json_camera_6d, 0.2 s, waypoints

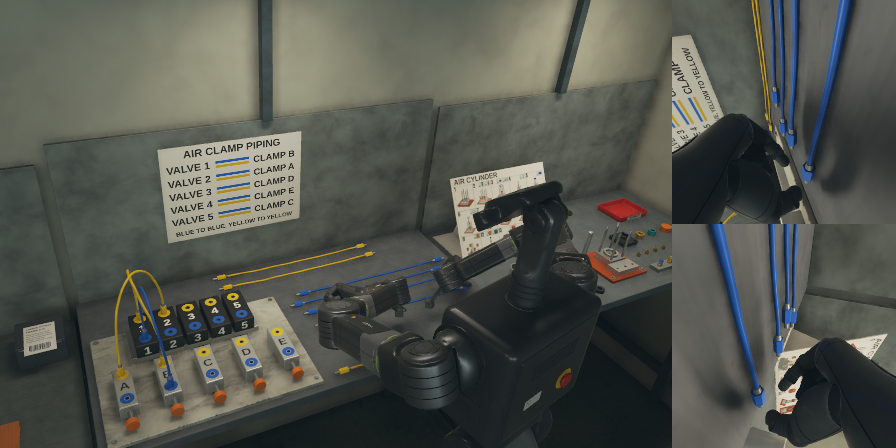R 408 177 1828, 72 34 60, -40 -50 77, 12, tips 15 28 125, 15 67 125, 7 43 74, -10 41 66, -21 39 60. L -26 262 1646, -78 62 -3, 43 49 -76, 12, tips 15 -28 124, 15 -67 125, 6 -43 74, -10 -40 66, -22 -39 60. Base. Camera 1110, 5 -85 -52
{"right": {"position": [0.408, 0.177, 1.828], "rotation": [-0.561, 0.796, 0.227, -0.402, -0.501, 0.767], "gripper": 0.012, "thumb": [0.015, 0.028, 0.125], "index": [0.015, 0.067, 0.125], "middle": [0.007, 0.043, 0.074], "ring": [-0.010, 0.041, 0.066], "little": [-0.021, 0.039, 0.060]}, "left": {"position": [-0.026, 0.262, 1.646], "rotation": [0.457, 0.606, 0.650, 0.426, 0.492, -0.759], "gripper": 0.012, "thumb": [0.015, -0.028, 0.124], "index": [0.015, -0.067, 0.125], "middle": [0.006, -0.043, 0.074], "ring": [-0.010, -0.040, 0.066], "little": [-0.022, -0.039, 0.060]}, "base": [0.000, 0.000, 0.000]}

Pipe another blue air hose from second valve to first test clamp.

{"right": {"position": [0.406, 0.195, 1.838], "rotation": [-0.558, 0.797, 0.233, -0.404, -0.505, 0.763], "gripper": 0.012, "thumb": [0.015, 0.028, 0.125], "index": [0.015, 0.067, 0.125], "middle": [0.007, 0.043, 0.074], "ring": [-0.010, 0.041, 0.066], "little": [-0.021, 0.039, 0.060]}, "left": {"position": [-0.028, 0.279, 1.656], "rotation": [0.460, 0.600, 0.655, 0.424, 0.500, -0.756], "gripper": 0.013, "thumb": [0.016, -0.027, 0.124], "index": [0.015, -0.067, 0.125], "middle": [0.006, -0.043, 0.073], "ring": [-0.010, -0.040, 0.066], "little": [-0.021, -0.039, 0.060]}, "base": [0.000, 0.000, 0.000]}
